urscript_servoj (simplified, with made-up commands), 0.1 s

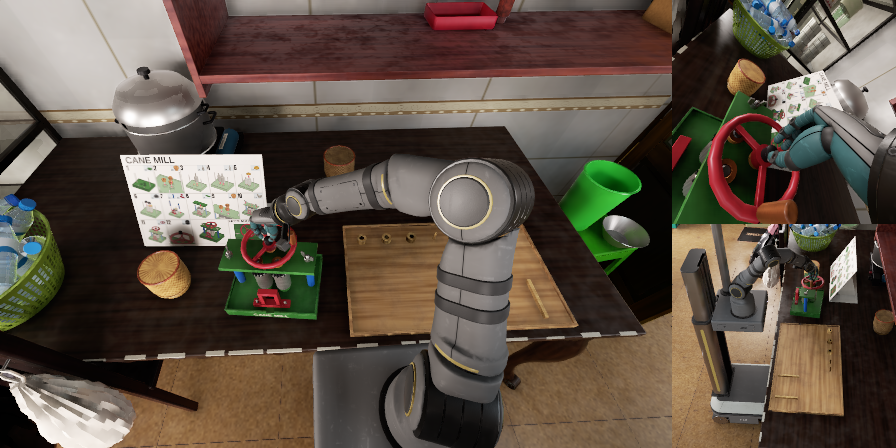R joints 17 35 54 111 -18 11 -21, 443 294 958, 5 7 -100, 50 86 9, 12, tips 13 27 105, 18 52 105, 3 52 105. Torso joints 578. Base. Camera 15 154 1543, 61 -4 -79, -7 -100 0
servoj([0.2994, 0.6031, 0.9424, 1.9412, -0.3068, 0.1935, -0.3736])
rq_move(216)
set_thumb([0.013, 0.027, 0.105])
set_index([0.018, 0.052, 0.105])
set_middle([0.003, 0.052, 0.105])
set_torso([0.578])
set_base([0.000, 0.000, 0.0000])

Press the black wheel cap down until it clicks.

servoj([0.2893, 0.6065, 0.9323, 1.9413, -0.3092, 0.1866, -0.3710])
rq_move(244)
set_thumb([0.013, 0.032, 0.105])
set_index([0.018, 0.047, 0.105])
set_middle([0.003, 0.047, 0.105])
